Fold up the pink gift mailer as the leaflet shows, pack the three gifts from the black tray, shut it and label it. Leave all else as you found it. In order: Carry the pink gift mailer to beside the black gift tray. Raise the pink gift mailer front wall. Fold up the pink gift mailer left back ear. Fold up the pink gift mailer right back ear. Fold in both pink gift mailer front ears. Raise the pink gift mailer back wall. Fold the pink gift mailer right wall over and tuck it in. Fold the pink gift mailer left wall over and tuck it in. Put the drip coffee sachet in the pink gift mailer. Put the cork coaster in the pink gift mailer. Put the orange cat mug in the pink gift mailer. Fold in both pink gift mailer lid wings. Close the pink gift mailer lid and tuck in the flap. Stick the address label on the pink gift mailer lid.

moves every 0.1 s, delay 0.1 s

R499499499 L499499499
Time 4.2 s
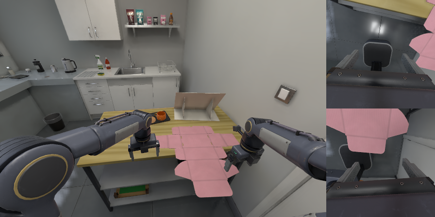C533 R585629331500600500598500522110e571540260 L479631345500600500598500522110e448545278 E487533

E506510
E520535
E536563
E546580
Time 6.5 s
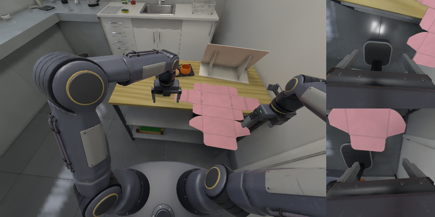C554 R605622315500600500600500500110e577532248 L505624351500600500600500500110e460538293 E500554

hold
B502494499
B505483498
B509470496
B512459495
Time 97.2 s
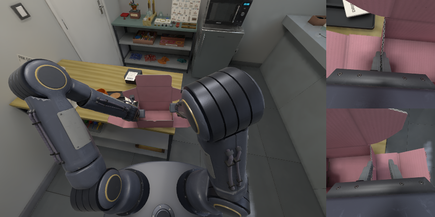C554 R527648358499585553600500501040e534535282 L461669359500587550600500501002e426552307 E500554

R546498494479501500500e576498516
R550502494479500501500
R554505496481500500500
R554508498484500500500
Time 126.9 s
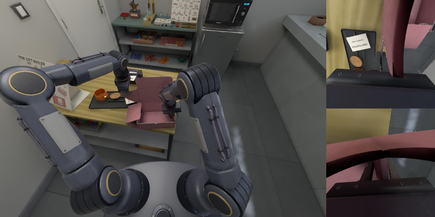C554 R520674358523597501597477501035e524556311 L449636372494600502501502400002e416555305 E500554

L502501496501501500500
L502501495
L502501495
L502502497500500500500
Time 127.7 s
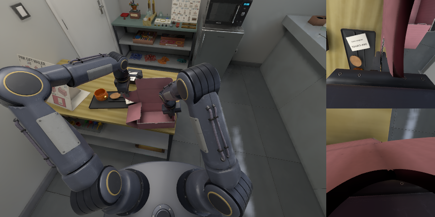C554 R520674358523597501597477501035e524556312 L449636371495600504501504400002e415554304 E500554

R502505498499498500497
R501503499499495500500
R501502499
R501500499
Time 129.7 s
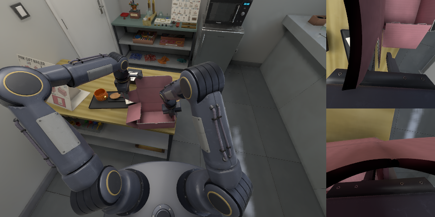C554 R520673358521598501598479505023e526555311 L449636371494600504500504400035e415554303 E500554

L501496498
L503482495500499500500
L507469489
R502500499500500497497 L514476475499499498500
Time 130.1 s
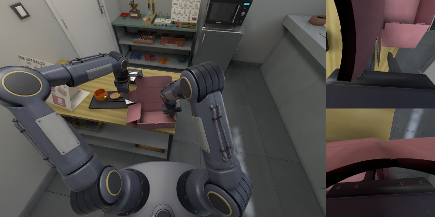C554 R520673358521598501598479505023e526555311 L450631369494600503501503400035e416551300 E500554

L521495463498498497500
L526506455498497497500
R501500499 L530510454499498496500
R496498499501501496500 L535518453500500495500e500492487
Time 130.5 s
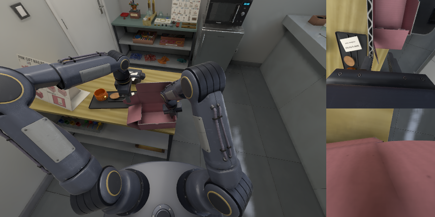C554 R522674358520598501598480507025e529555312 L457628355498600503506503400036e416544290 E500554

R491498499501502495497 L540527454502502495500
L541530460505503494500
L544538462505505492500
R500500500500500500497 L500499501500500501500
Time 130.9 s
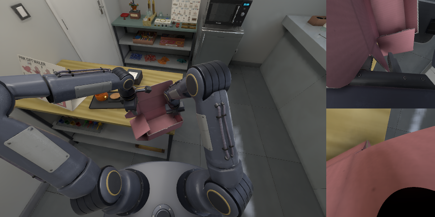C554 R524674359518598501598482510029e531555314 L466634342504599511509511401036e417541284 E500554

R500500499500500499500 L497495505499500501500
R501501498501503494497
hold
R500501499
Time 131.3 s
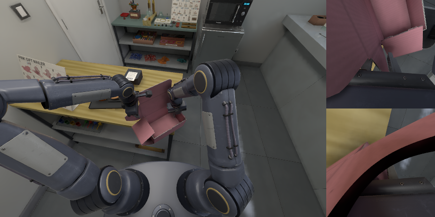C554 R524674359513599500598488512027e535554314 L467635340506599515511514402035e416540281 E500554

L501500499499501501500
hold
R500501500501500496500 L497500499499499501500
R500501500501499497500 L493500499498498501500
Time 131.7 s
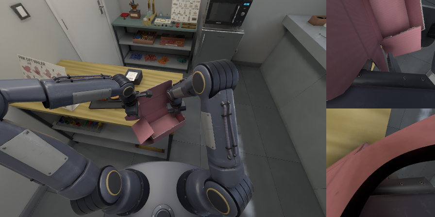C554 R524674359513599500598487512028e535554314 L467636340506599514510513401035e417541282 E500554

R498501500501499498500 L487500503497498502500
R497501500501500499500 L484500510497498502500
R495501502501501499497 L482501518497500502500
R493500503501503500497 L481501526497502503500
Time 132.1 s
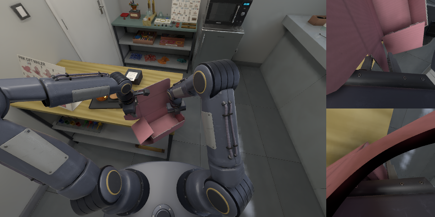C554 R523674360511599500598489514026e536555314 L462636343503600509513509401035e415542285 E500554

R492500504500505501500 L481501531496504503500
R492501504500505501497 L481500535496504503500
R492501504501505501497 L483500537497504503500
R493501503501506501497 L486500538498505504500
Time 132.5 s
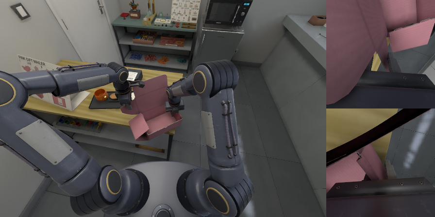C554 R520674361509600499599492509022e536556315 L454636355500600504508504400035e414547293 E500554

R494500504501506501497 L489500537498505504500
R494500504502506501497 L492500535498505503500
R494500503502505501497 L494499530499504503500
R495500502501504501500 L496499525500503503500
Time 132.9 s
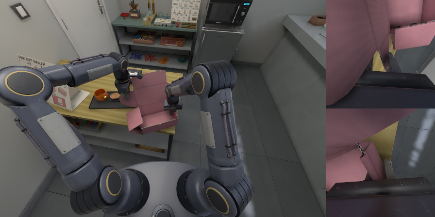C554 R517674363505600500600495500017e535556315 L449637373495600499500499400035e417557308 E500554

R498500501501502501497 L497499515500502502500
hold
R501501500500500499497
L501500499
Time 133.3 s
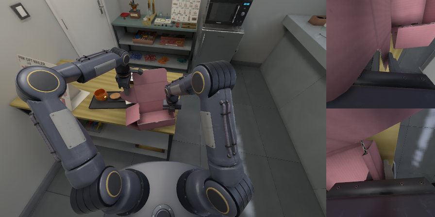C554 R515674364503600500600497497014e535557316 L448636379493600499497499400035e418559311 E500554

R501501499501501498497
R501501499501501498500
hold
R501501500500501498521 L500499499500500500465
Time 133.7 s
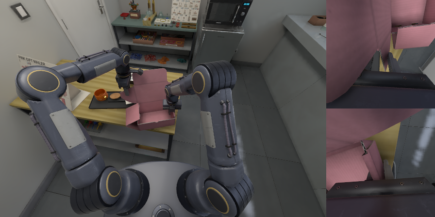C554 R515674364502600500600498497014e535557316 L448637379493600499497499400035e418559311 E500554

L495500491492491499500
R502501500501500498500 L489500480480479497500e498516513
R506501500502491494500 L490500481481480497500
R510501500502479489500 L496500491491491499500
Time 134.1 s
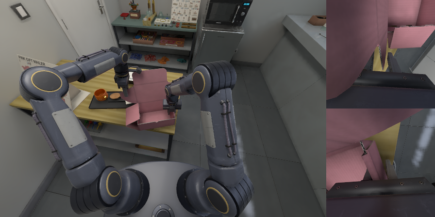C554 R515674364503600500600497497032e535557316 L445637375496599485512486402035e418562313 E500554

R510499498502481486500
R506499498502492485500
R502500498502501488500 L502498503503502501500
R500500499501506495500 L503498509507506501500
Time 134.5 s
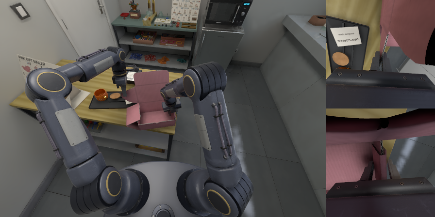C554 R519674364523597505595477519035e524558313 L444637373499597477519478404002e418563314 E500554

R501500499500510499500 L506498517507510501500
R502500498500513500500 L509498526504513501500
R501500497500513500500 L510499528502513500500
R501499498500511500500 L509499523503512500500
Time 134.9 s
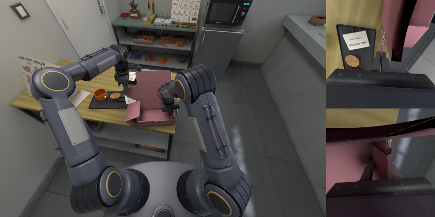C554 R519674363526597501597474503035e523559313 L447636382495599485504485401002e423567319 E500554

R501501498500508500500 L506498512503508501500
R501504498 L502498503502503501500
R502504498 L500499497503500500500
L500499493505500500500
